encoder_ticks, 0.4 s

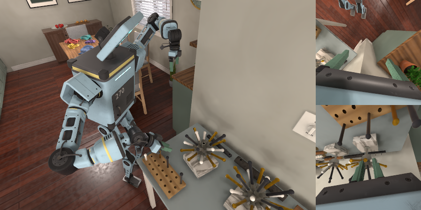R joints 58 65 -58 121 56 -48 7, 485 -236 1014, 60 41 -68, -70 69 -19, 24. L joints -12 128 40 120 126 -83 48, 340 291 1217, 0 0 -100, 0 100 0, 110. Torso joints 507. Base. Camera 678 -714 1742, -34 69 -64, 92 39 -6
2713,2789,1383,3430,2686,1502,2130,24,1916,3504,2500,3414,3485,1109,2594,110,507,0,0,2048

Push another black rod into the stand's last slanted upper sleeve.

2606,2846,1353,3372,2783,1649,2073,24,1915,3505,2500,3414,3484,1109,2594,110,507,0,0,2048
